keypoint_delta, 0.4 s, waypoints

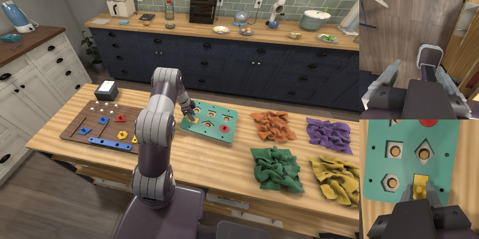R 81 687 572, 41 91 -3, -7 0 -100, 36. L -416 565 -226, 0 100 0, 21 0 98, 94. Base. Head -78 51. Camera 752, 0 78 62, 100 0 0

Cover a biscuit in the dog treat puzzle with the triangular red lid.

R466462492486501517507500518 L500500499 B500500500
